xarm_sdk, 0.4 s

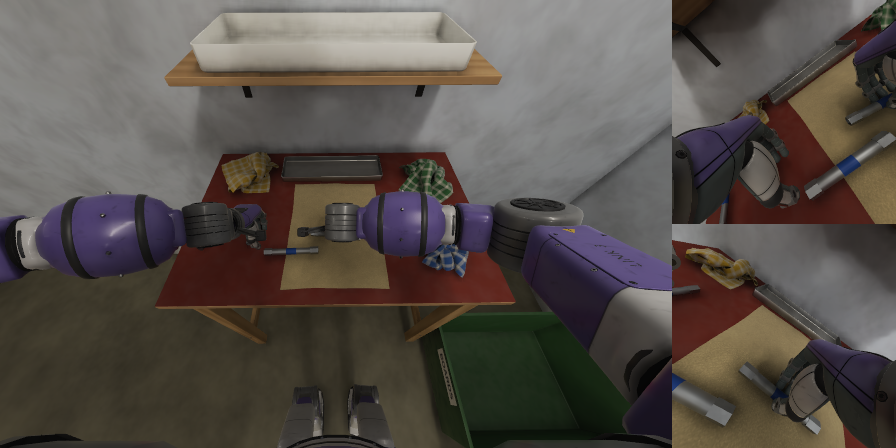R 457 2 23, 0 0 -100, 100 0 0, 12, tips 16 32 124, 21 60 125, 4 59 126, -12 55 121. L 422 204 63, 0 0 -100, -100 0 0, 44, tips 15 -17 124, 21 -76 125, 4 -76 125, -12 -77 122. Base. Head 0 54. Camera 97 0 568, 58 0 -81, 0 -100 0
right.set_servo_cartesian([457.3, 2.2, 23.2, 179.8, 0.2, 90.1])
right.set_gripper_position(108)
right.move_thumb(15.7, 32.0, 124.3)
right.move_index(21.4, 59.8, 125.3)
right.move_middle(3.6, 58.5, 125.7)
right.move_ring(-11.8, 54.9, 121.2)
left.set_servo_cartesian([421.8, 203.7, 63.2, 180.0, 0.2, -89.8])
left.set_gripper_position(393)
left.move_thumb(14.9, -17.0, 124.0)
left.move_index(21.4, -76.3, 125.4)
left.move_middle(3.9, -76.4, 125.0)
left.move_ring(-12.5, -76.5, 121.8)
base.move(0.0, 0.0, 0.0)
head.move(-0.1, 54.3)

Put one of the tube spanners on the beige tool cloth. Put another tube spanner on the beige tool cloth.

right.set_servo_cartesian([457.7, 3.9, 22.6, 179.8, -0.3, 90.1])
right.set_gripper_position(3)
right.move_thumb(15.7, 47.9, 119.3)
right.move_index(20.6, 50.8, 122.1)
right.move_middle(4.6, 50.5, 121.7)
right.move_ring(-12.6, 54.8, 121.2)
left.set_servo_cartesian([421.8, 204.4, 63.0, 179.9, 0.2, -89.7])
left.set_gripper_position(391)
left.move_thumb(15.0, -17.0, 124.0)
left.move_index(21.3, -76.6, 125.2)
left.move_middle(3.9, -76.6, 125.8)
left.move_ring(-12.4, -76.6, 121.7)
base.move(-0.3, 0.0, 0.0)
